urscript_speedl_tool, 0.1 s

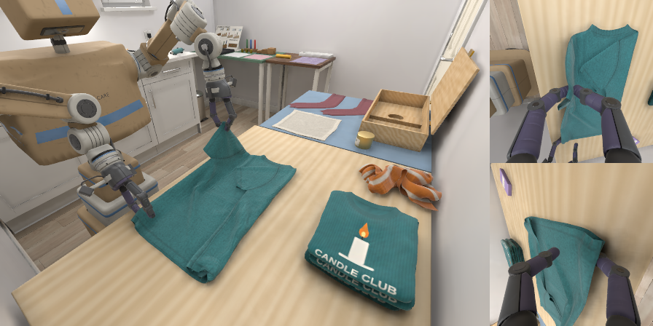R -256 433 398, 55 74 -39, -60 68 42, 36, tips 0 -27 145, 0 26 145. L -70 319 665, 12 99 -9, 81 -15 -56, 0, tips 0 9 144, 0 -6 145. Base. Camera 468, -1 57 82, 100 1 0

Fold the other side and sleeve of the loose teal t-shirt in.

speedl(in_tool([-0.001, 0.011, 0.001, -0.14, 0.02, -0.01]), a=5) # right
rq_move(201) # right
set_thumb([0.000, 0.013, -0.001]) # right
set_index([0.000, -0.009, 0.002]) # right
speedl(in_tool([0.000, 0.000, 0.000, 0.00, 0.00, 0.00]), a=5) # left
rq_move(255) # left
set_thumb([0.000, 0.000, 0.000]) # left
set_index([0.000, 0.000, 0.000]) # left
set_base([0.000, 0.000, 0.00])
